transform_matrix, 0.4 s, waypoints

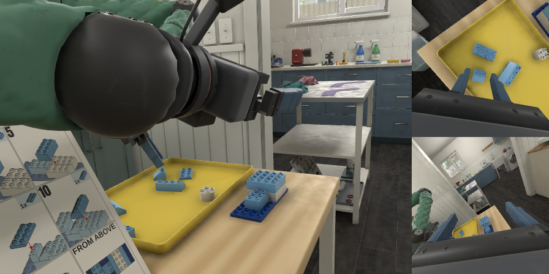R 826 -321 276, 40 91 -12, 85 -41 -33, 110. L 568 54 56, 43 15 -89, 33 -95 0, 46. Base. Camera 851 -747 314, -19 95 -24, 98 17 -7
right matrix: 0.352 0.848 0.398 0.826 -0.031 -0.414 0.910 -0.321 0.936 -0.332 -0.119 0.276; gripper: 0.110
left matrix: 0.842 0.326 0.430 0.568 0.291 -0.945 0.147 0.054 0.455 0.001 -0.891 0.056; gripper: 0.046
base: 0.000 0.000 0.000

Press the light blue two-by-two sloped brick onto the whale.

right matrix: 0.354 0.847 0.397 0.827 -0.031 -0.414 0.910 -0.321 0.935 -0.334 -0.120 0.276
left matrix: 0.845 0.318 0.430 0.569 0.283 -0.948 0.145 0.055 0.454 -0.001 -0.891 0.027
